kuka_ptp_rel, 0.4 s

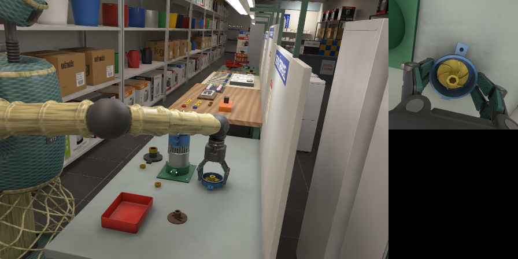R joints 100 0 72 72 105 77 -29, 788 241 770, 0 0 -100, 99 14 0, 89. Torso joints 477. Base. Camera 1057 -873 1359, -30 90 -32, 94 33 7

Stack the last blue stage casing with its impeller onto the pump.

PTP_REL {A1 4.97, A2 0.55, A3 3.26, A4 0.15, A5 3.46, A6 4.86, A7 -0.31}
GRIP(75.3)
